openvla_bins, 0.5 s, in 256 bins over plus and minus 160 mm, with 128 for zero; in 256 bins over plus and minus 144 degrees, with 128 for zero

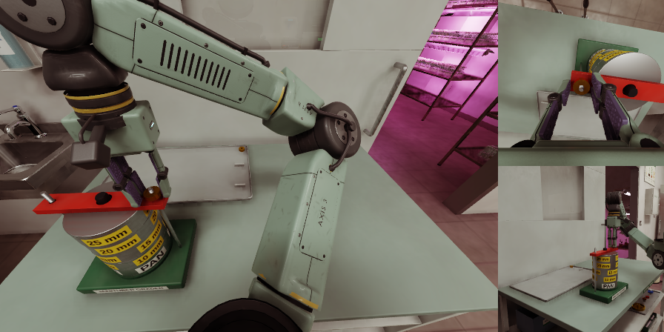R -176 41 316, 0 77 64, -98 12 -15, 36. Base. Head -3 40. Camera 488, 0 -77 -64

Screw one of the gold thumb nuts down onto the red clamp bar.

128 128 128 128 87 94 76 128 128 128 128 128
